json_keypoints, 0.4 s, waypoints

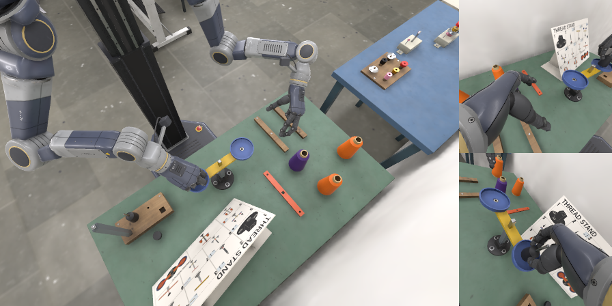R 450 -79 207, 0 8 -100, 87 50 4, 24, tips 14 28 124, 24 67 125, 7 67 125, -10 40 61, -21 40 55. L 454 273 203, -16 -59 -79, -96 26 0, 96, tips 15 11 124, 24 -103 125, 6 -104 125, -10 -40 66, -22 -39 60. Base. Camera 699 -112 900, -33 23 -92, 61 79 -1
{"right": {"points": [450.4, -87.9, 326.4, 431.4, -89.4, 205.9, 469.1, -67.7, 207.6], "thumb": [14.4, 28.2, 123.9], "index": [24.1, 66.7, 125.0], "middle": [6.7, 66.8, 125.2], "ring": [-10.0, 40.3, 60.5], "little": [-21.2, 39.7, 54.5]}, "left": {"points": [473.5, 343.9, 297.9, 398.6, 288.7, 202.5, 510.4, 258.0, 202.8], "thumb": [15.4, 10.5, 123.5], "index": [24.1, -102.7, 125.4], "middle": [6.1, -104.4, 125.3], "ring": [-10.0, -40.0, 65.8], "little": [-21.6, -39.2, 59.7]}, "base": [0.0, 0.0, 0.000]}

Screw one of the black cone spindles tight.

{"right": {"points": [451.1, -87.4, 325.9, 436.7, -73.8, 206.6, 464.5, -83.5, 205.8], "thumb": [16.7, 38.4, 121.5], "index": [22.9, 60.4, 123.6], "middle": [6.0, 60.1, 123.2], "ring": [-10.0, 41.4, 56.8], "little": [-21.4, 40.8, 51.8]}, "left": {"points": [473.4, 344.6, 297.7, 398.4, 289.4, 202.3, 510.3, 258.7, 202.7], "thumb": [15.4, 10.0, 124.0], "index": [24.2, -104.7, 125.2], "middle": [6.0, -104.6, 125.2], "little": [-21.4, -39.3, 59.8]}, "base": [-0.2, -0.2, 0.000]}
